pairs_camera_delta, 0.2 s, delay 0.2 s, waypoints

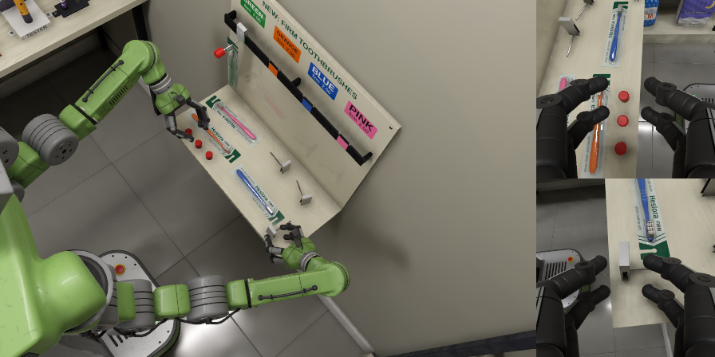R 28 169 1401, -51 -30 81, 81 -49 33, 36, tips 18 -26 147, 18 26 147, -18 26 147, -18 -26 147. L -208 -137 1401, 47 71 53, -73 65 -22, 36, tips 18 26 147, 18 -26 147, -18 -26 147, -18 26 147. Base. Camera 1389, 10 -39 -92

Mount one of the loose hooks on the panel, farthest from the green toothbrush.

R: position x=-7 y=-4 z=+11 rotation rx=+0.0 ry=-0.1 rz=+0.0 thumb thumb_x=+0 thumb_y=+0 thumb_z=+0 index index_x=+0 index_y=+0 index_z=+0 middle middle_x=+0 middle_y=+0 middle_z=+0 ring ring_x=+0 ring_y=+0 ring_z=+0 | L: position x=+0 y=+0 z=+0 rotation rx=+0.0 ry=+0.1 rz=+0.0 grip=+1 thumb thumb_x=+0 thumb_y=-1 thumb_z=+0 index index_x=+0 index_y=+0 index_z=+0 middle middle_x=+0 middle_y=+0 middle_z=+0 ring ring_x=+0 ring_y=+0 ring_z=+0 | base forward=-1 left=+0 turn_left=+0.0
